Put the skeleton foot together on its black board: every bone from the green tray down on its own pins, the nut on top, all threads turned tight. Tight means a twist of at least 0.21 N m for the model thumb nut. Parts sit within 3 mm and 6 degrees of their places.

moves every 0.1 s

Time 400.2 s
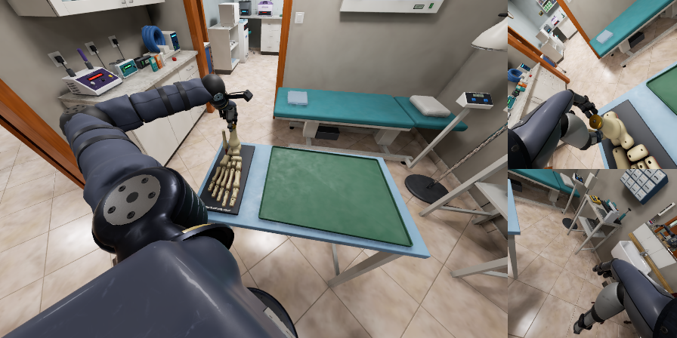C548 R642577187500600500587500550096t515488623i521606624m504606625r487607622l472604602e565518119 L475601402501600500497500400031t515476625i524430626m506430625r490459566l479461560e407555332 E551548

L501500501500445501500
L501500501500444501500
L501500500499444501500
Re500500500 L500501500499444501500e545493528
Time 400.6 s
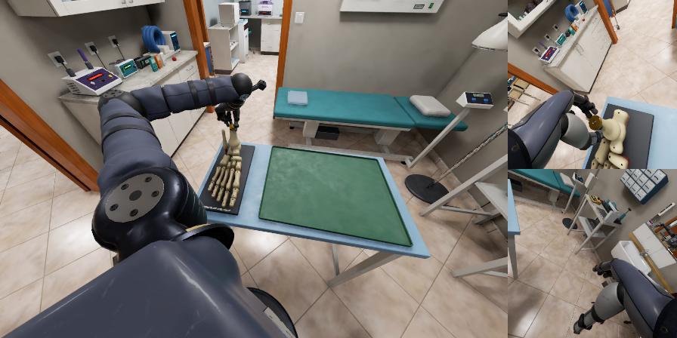C548 R642578187500600500587500550096t515488623i521606624m504606625r487607622l472604602e565518119 L475601402501600501571500429031t515476625i524430626m506430625r490459566l479461560e422553344 E551548

L500500500499451501500
L500499500499472501500
L500500499499490501500
hold
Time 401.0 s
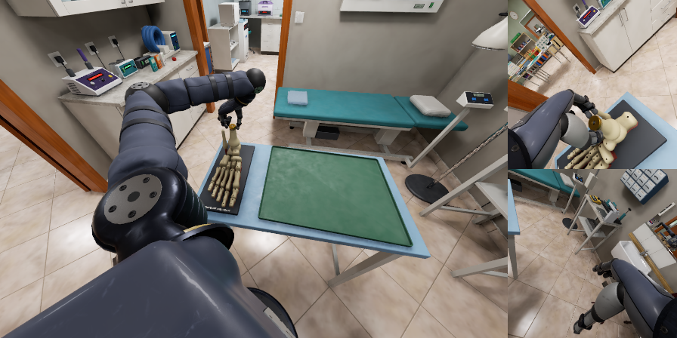C548 R642578187500600500587500550096t515488623i521606624m504606625r487607622l472604602e565518118 L475601402500600501595500468031t515476625i524430626m506430625r490459566l479461560e432551350 E551548

hold
Lt500493500i500507500m500505500
hold
R500500500 Lt500496500i500507500m500505500
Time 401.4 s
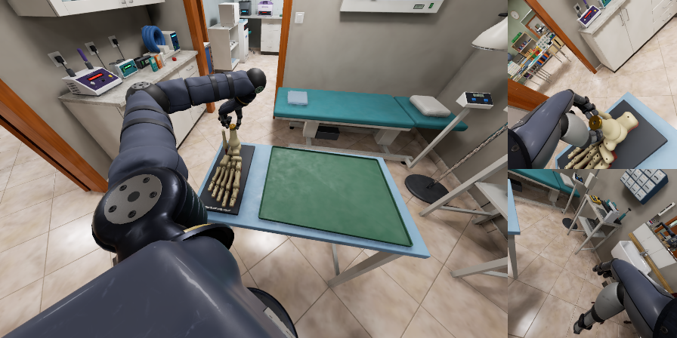C548 R642578187500600500587500550096t515488623i521606624m504606625r487607622l472604602e565518119 L476601402500600500595500468025t515473625i524434626m506433626r490459566l479461560e433551350 E551548

Lt500500499i500503499
Lt501492498i499505499m500503499r500500499l500500499
Lt501484496i499508498m500506498r500500497l501500498
L500500499t502478494i499510497m500508497l501500497
